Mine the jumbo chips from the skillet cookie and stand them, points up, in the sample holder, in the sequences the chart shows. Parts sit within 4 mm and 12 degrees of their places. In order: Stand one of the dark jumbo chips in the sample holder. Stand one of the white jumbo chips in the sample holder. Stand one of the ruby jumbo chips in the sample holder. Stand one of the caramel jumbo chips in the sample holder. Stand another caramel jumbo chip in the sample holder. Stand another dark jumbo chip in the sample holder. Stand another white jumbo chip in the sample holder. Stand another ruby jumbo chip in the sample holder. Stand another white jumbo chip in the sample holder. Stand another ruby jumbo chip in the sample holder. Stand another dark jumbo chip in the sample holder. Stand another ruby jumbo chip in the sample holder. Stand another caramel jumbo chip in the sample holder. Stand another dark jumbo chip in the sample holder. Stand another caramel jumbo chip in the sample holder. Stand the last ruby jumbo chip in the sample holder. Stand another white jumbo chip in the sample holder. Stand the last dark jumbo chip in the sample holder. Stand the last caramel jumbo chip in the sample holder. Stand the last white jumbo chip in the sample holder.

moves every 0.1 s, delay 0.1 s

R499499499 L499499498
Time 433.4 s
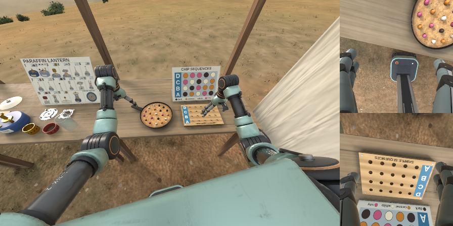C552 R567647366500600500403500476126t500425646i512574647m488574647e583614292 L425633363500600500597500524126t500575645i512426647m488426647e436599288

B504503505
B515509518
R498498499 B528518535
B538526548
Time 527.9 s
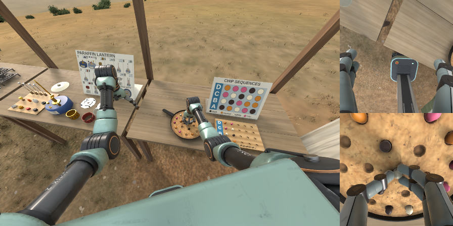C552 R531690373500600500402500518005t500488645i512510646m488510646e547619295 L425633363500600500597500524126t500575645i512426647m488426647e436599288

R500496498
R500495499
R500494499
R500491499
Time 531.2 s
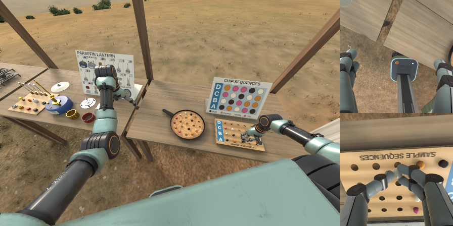C552 R624681332500600500402500518005t500488645i512510646m488510646e625584262 L425633363500600500597500524126t500575645i512426647m488426647e435599288

hold
R499498498
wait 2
R499503499
R499508499
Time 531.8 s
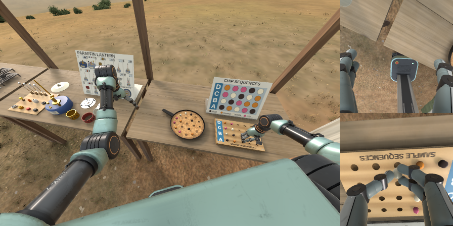C552 R624681332500600500402500518005t500488645i512510646m488510646e625583262 L425633363500600500597500524126t500575645i512426647m488426647e435599288

R499512499
R499513499
R499512499
R500509499
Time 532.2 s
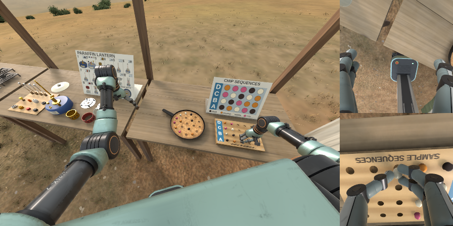C552 R624686332500600500402500518005t500488645i512510646m488510646e622591261 L425633363500600500597500524126t500575645i512426647m488426647e435599288

R500506498
R499503498
R499501499
hold
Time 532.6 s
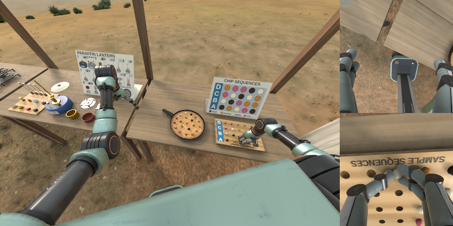C552 R624689332500600500402500518005t500488645i512510646m488510646e620595261 L425633363500600500597500524126t500575645i512426647m488426647e435599288

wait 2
Rt500505498i500497499m500497499
Rt500501500i500500501m500500501
Rt500498500i500502500m500502500
Rt500497500i500503500m500503500
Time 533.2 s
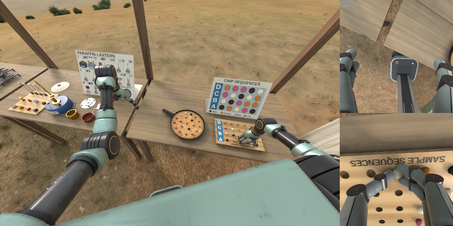C552 R624690332500600500402500518006t500487645i512510647m488510647e620595261 L425633363500600500597500524126t500575645i512426647m488426647e435599288

R499499499t500497500i500504500m500504500
Rt500495500i500507500m500506500
Rt500495500i500507500m500506500
Rt500495500i500505500
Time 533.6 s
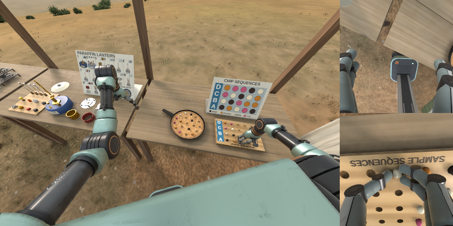C552 R624689332500600500402500518013t500484645i512514647m488514647e620595261 L425633363500600500597500524126t500575645i512426647m488426647e435599288

Rt500498500i500501500m500502500
hold
R499496498t500501500m500499500
R500491498t500505499i500496499m500496499
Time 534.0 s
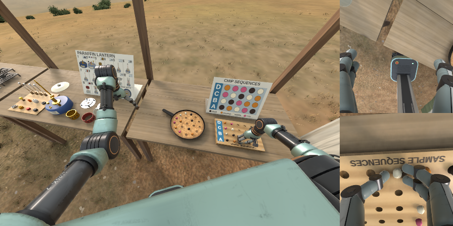C552 R624689332500600500402500518021t500480645i512518646m488518646e619595261 L425633363500600500597500524126t500575645i512426647m488426647e435599288

R500485499t500509497i500494498m500493498
R498480499t500509497i500493498m500493498
R493478500t500497501i500503501m500503501
R485478501
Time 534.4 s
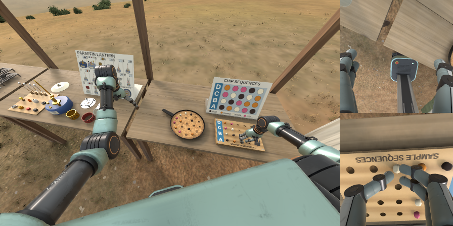C552 R624683332500600500402500518007t500488643i512512645m488512645e623589261 L425633363500600500597500524126t500575645i512426647m488426647e435599288

R472483504
R459490507
R450495509
R447498509
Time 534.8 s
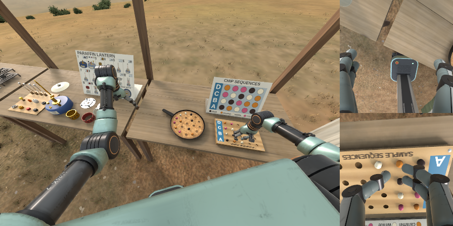C552 R610678335500600500402500518019t500481645i512517646m488517646e624587262 L425633363500600500597500524126t500575645i512426647m488426647e435599288

R446499509
R445499510
R445498510
R445498510
